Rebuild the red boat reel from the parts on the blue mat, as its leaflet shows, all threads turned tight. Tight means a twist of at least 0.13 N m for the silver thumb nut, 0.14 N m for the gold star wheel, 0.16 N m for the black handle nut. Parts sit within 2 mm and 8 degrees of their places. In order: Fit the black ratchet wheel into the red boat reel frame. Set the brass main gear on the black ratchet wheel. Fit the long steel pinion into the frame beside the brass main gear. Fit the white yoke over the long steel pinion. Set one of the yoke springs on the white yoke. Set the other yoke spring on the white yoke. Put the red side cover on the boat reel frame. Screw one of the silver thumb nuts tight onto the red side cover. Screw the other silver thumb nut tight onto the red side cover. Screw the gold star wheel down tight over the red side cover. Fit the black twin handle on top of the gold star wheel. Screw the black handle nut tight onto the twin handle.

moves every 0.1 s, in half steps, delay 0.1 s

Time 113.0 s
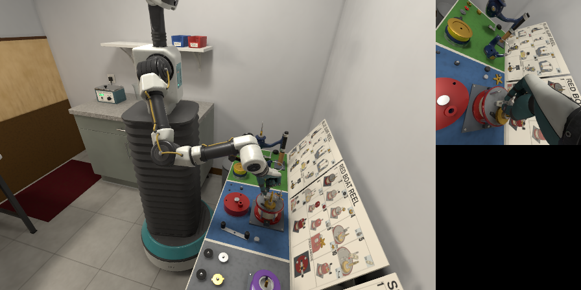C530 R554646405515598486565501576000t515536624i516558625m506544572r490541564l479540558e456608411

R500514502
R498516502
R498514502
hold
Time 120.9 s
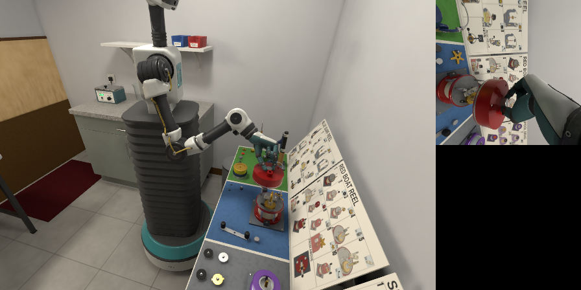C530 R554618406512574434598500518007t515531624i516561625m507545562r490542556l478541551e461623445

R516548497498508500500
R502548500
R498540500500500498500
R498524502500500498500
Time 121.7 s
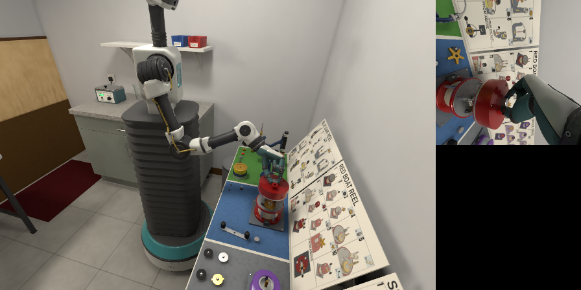C530 R560631405506574433600500510007t515531624i516561625m507545562r490542556l478541551e462624449

R498496502
R496496503
R494496503
hold
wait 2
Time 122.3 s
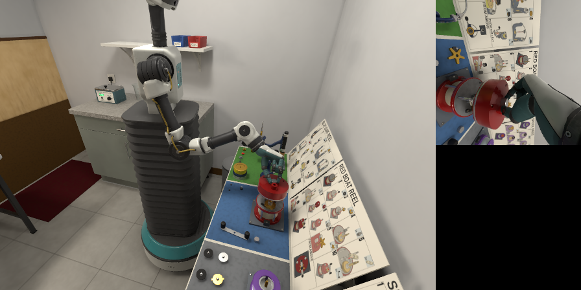C530 R559631405506574433600500510007t515531624i516561625m507545562r490542556l478541551e462624449

R500496502500504498500
R500498502499508496500
R500504502
R498514502
R498528502
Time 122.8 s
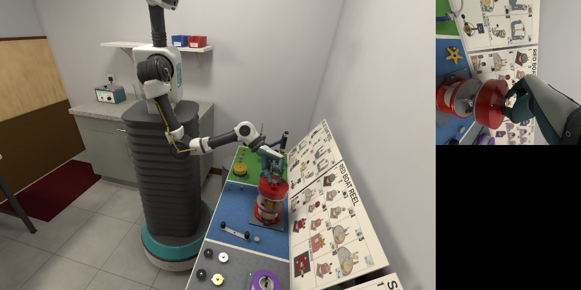C530 R559632405505574433600498506007t515531624i516561625m507545562r490542556l478541551e462624450

R498536502t504527489
R498536502
R498534502
R498528502
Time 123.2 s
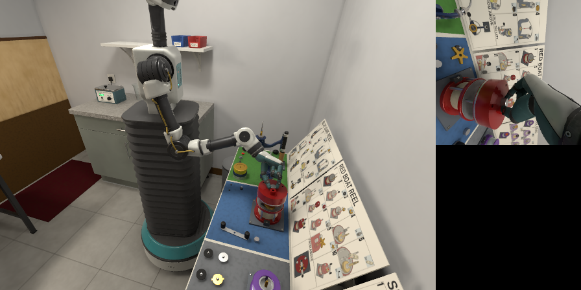C530 R559640405505574433600499506007t516531624i516561625m507545562r490542556l478541551e459625451

R496524503
R498518502
R498514502
hold
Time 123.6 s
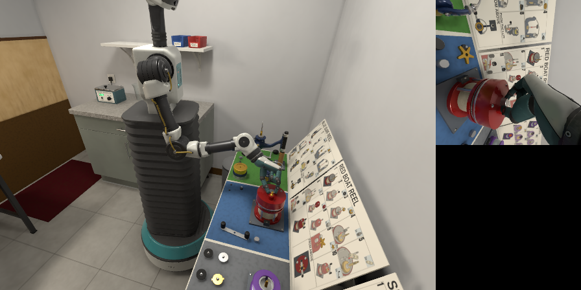C530 R559645405505574433600499506007t516531624i516561625m507545562r490542556l478541551e458625451

R498500502
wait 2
Rt502514496i502486495
Rt501500500i500499500
Rt500498500i500502500
Rt500496500i500504500
Rt500494500i500507500m500499503r500499502l500499501
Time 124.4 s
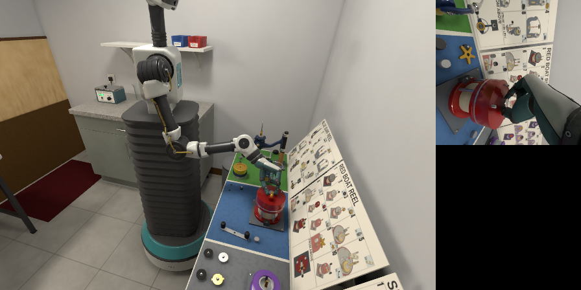C530 R559646405505574433600498506010t516529624i516563626m507545562r490542556l478541551e458625451

Rt499494500i499507500m500499506r500497503l501497503
Rt500497500i499504500r500498506l500498505
Rt500499500m500500506r500499504
R498488502m499500506r500500503l500500502
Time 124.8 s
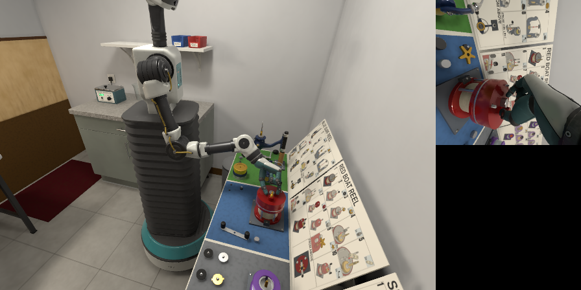C530 R559646405505574433600498506019t515523624i516570626m507544568r490540559l479539554e458625451

R498474502r500500502l501500502
R498456500500496500500r500500502
R495440495500486500500m500500502r500500502
R487436484500476502500r500500502l500500502
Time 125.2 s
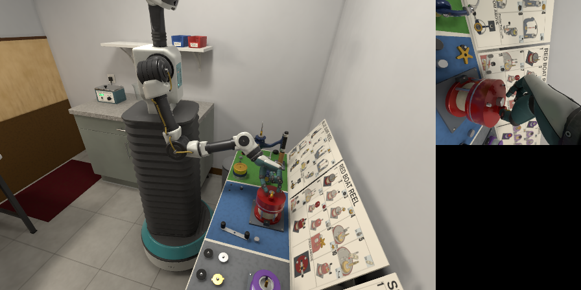C530 R559642405506574433600498507018t515523624i516570626m506544573r490540563l479539557e458625451

R479444469502470502500r500500502
R470462452502466502500r500500502l500500502
R464482441502464502500
R462504437502462502500
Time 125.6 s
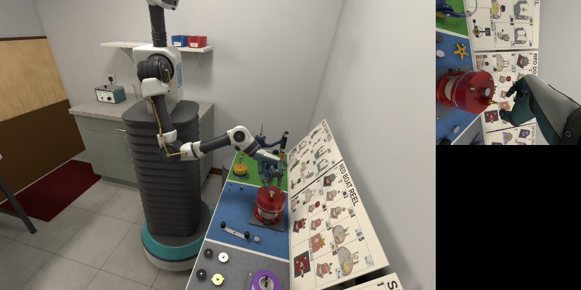C530 R556632398518575436596499527018t515523624i516570626m506544574r490540565l478539559e452622434

R462522439504462501500
R465536443504462501500
R469544446504462501500
R472552452502462502500
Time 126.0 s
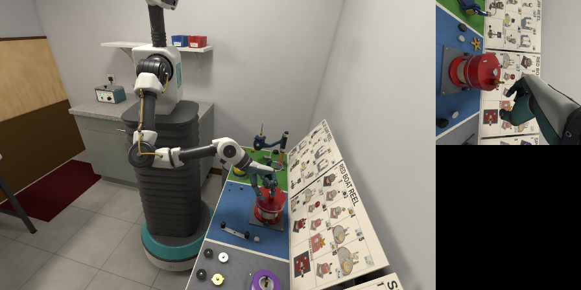C530 R549636386534576444586500551018t515523624i516570626m506544574r490540566l479539559e435607405

R475558457502464502500
R480562465502466502500
R483564470503466504500
R486564476501464504500
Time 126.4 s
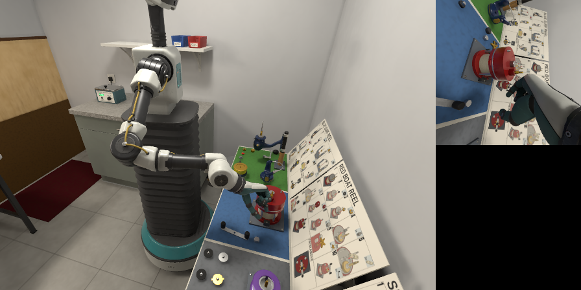C530 R544648377546577456570500572018t515523624i516570626m506544574r490540566l479539559e430594395

R489564483501464504500
R493564491502466502500
R498554498502470502500
R498540502502478500500
